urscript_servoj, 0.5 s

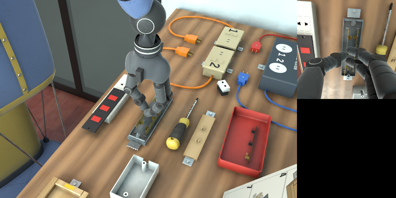R joints 134 -6 -117 117 -42 26 -161, 503 217 47, 0 0 -100, 97 25 0, 0, tips 0 -10 176, 15 9 177, -15 8 178. Torso joints 485. Base. Camera 890 -241 660, -46 55 -70, 76 65 1
servoj([2.3420, -0.1107, -2.0436, 2.0428, -0.7364, 0.4464, -2.8079])
rq_move(255)
set_thumb([0.000, -0.010, 0.176])
set_index([0.015, 0.009, 0.177])
set_middle([-0.015, 0.008, 0.178])
set_torso([0.485])
set_base([0.000, 0.000, 0.0000])

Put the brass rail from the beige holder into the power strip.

servoj([2.3356, -0.1096, -2.0487, 2.0466, -0.7295, 0.4356, -2.8087])
set_thumb([0.000, 0.001, 0.171])
set_index([0.015, -0.001, 0.173])
set_middle([-0.015, -0.001, 0.174])
set_torso([0.486])
set_base([0.000, 0.000, 0.0001])
